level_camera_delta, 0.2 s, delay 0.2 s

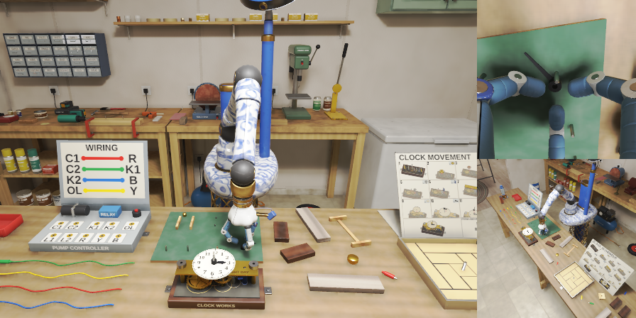R 12 620 799, 0 100 -1, -63 -1 -78, 28, tips 0 -22 133, 19 11 132, -19 11 132. Base. Camera 651, 0 38 93, 100 0 0

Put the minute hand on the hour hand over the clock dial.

R499521501500499500501t500500500i500501500m500500500 B500500500
